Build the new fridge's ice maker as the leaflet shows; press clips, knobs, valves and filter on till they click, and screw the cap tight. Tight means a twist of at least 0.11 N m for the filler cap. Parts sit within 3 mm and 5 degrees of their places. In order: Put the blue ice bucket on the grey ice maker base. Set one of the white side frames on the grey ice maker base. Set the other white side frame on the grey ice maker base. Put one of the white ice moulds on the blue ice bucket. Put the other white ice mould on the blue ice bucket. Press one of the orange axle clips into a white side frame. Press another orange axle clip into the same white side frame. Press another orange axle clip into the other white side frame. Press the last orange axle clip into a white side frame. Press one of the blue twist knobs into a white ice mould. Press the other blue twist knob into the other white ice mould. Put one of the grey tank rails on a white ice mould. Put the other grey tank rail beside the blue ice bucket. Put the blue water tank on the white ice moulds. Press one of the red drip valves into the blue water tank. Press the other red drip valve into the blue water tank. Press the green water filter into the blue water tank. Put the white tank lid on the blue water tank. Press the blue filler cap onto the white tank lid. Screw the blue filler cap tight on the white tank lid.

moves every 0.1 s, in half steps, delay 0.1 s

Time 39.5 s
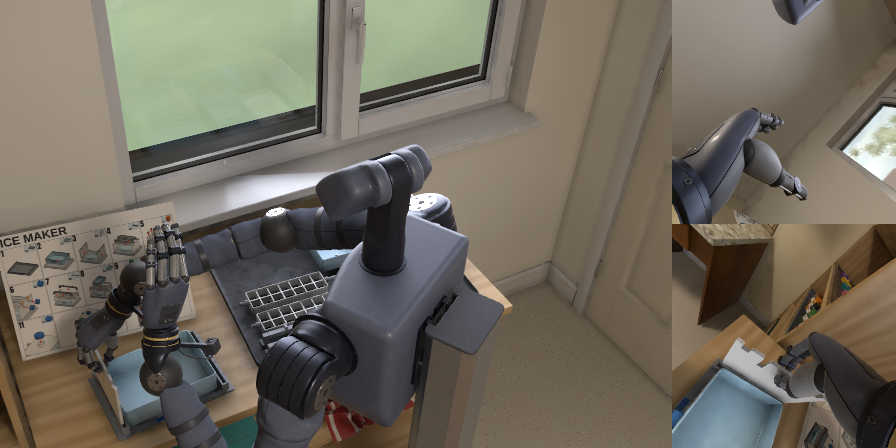C539 R385844546495600503417498444001t515539624i524555625m506555625r490543556l478542551e479782588 L432735520463453580451583526096t515512623i521394624m504394625r487393622l472396602e477833451

R503508499
R508504503
R510502506
R510500506
R506502502
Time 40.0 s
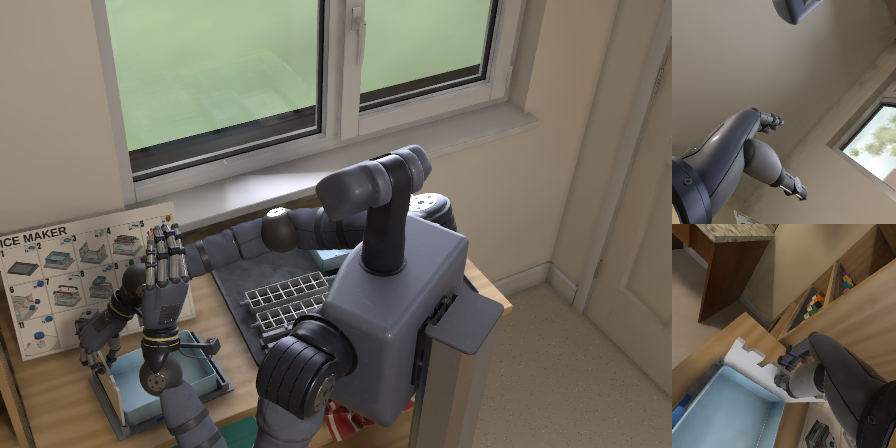C539 R387846547495600504417498444001t516539624i524555625m506555625r490543556l478542551e480783589 L432735519463453580451583526096t515512623i521394624m504394625r487393622l472396602e477833451

R502502494
R499502487
R496504491
R497508498498498499500
R498508503497500498500
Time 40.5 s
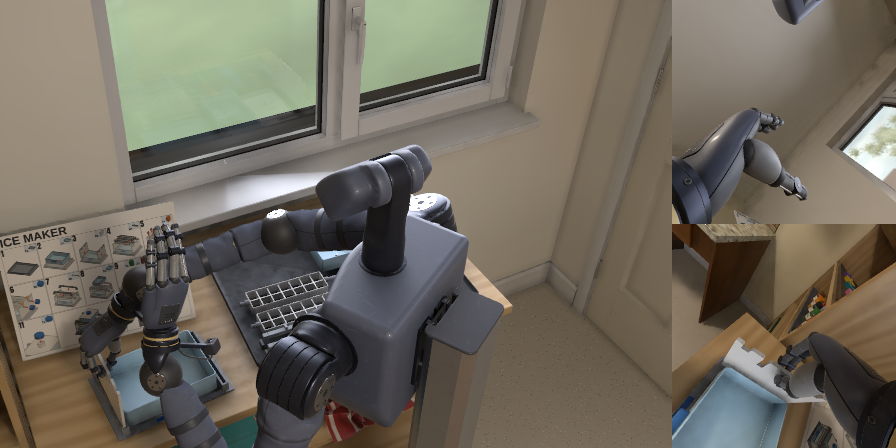C539 R386847546495600504417499444001t516539624i524555625m506555625r490543556l478542551e480783588 L432735519463453580451583526096t515512623i521394624m504394625r487393622l472396602e477833451

R497508505497500498500
R496508507497500498500
R496508507497500498500
R497508505497500498500
R498508503497500498500
